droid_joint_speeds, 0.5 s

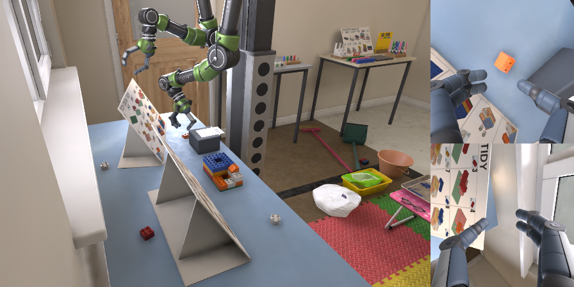R joints -7 -21 136 5 -109 7, 410 -170 342, 70 9 -70, 71 -3 70, 46, tips 0 -32 146, 12 31 147, -12 32 147. L joints -61 3 67 2 -111 4, 221 -31 53, 0 2 -100, -55 84 2, 46, tips 0 32 129, 12 -31 130, -12 -31 130. Torso joints 800. Base. Camera 629 1199 660, -38 -80 -47, -91 42 1

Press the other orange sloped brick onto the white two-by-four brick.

[0.00, 0.00, 0.00, 0.00, 0.00, 0.00, 0.63, 0.000, 0.000, 0.000, 0.000, 0.000, 0.000, 0.000, 0.000, 0.000, -0.16, 0.06, -0.17, -0.25, 0.07, -0.37, 0.64, 0.000, 0.000, 0.000, 0.000, 0.000, 0.000, 0.000, 0.000, 0.000, 0.000, 0.000, 0.000, 0.000]
